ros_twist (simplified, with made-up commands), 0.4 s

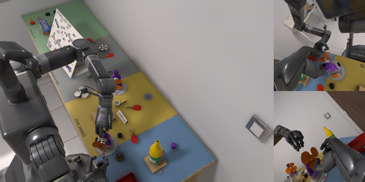R 197 -188 100, 68 73 4, 66 -63 41, 21, tips 17 22 106, 17 72 108, 6 44 74, -10 41 64, -21 39 58. L 258 -108 182, 0 0 -100, 62 78 0, 37, tips 15 -20 125, 23 -73 125, 6 -72 125, -10 -40 62, -22 -40 57. Base. Camera 97 -693 1168, 33 55 -77, 86 -51 0

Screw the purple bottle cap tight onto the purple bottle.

right_twist: {linear: {x: 0.000, y: -0.002, z: 0.001}, angular: {x: 0.00, y: 0.00, z: 0.00}}
right_gripper: {position: 0.021}
right_thumb: {thumb_x: 0.000, thumb_y: 0.000, thumb_z: 0.000}
right_index: {index_x: 0.000, index_y: 0.000, index_z: 0.000}
right_middle: {middle_x: 0.000, middle_y: 0.000, middle_z: 0.000}
right_ring: {ring_x: 0.000, ring_y: 0.000, ring_z: 0.000}
right_little: {little_x: 0.000, little_y: 0.000, little_z: 0.003}
left_twist: {linear: {x: 0.001, y: 0.000, z: 0.000}, angular: {x: 0.00, y: 0.00, z: 0.00}}
left_gripper: {position: 0.037}
left_thumb: {thumb_x: 0.000, thumb_y: 0.000, thumb_z: 0.000}
left_index: {index_x: 0.000, index_y: 0.000, index_z: 0.000}
left_middle: {middle_x: 0.000, middle_y: 0.000, middle_z: 0.000}
left_ring: {ring_x: 0.000, ring_y: 0.000, ring_z: 0.008}
left_little: {little_x: 0.000, little_y: 0.000, little_z: 0.004}
cmd_vel: {linear: {x: 0.000, y: 0.000}, angular: {z: 0.000}}
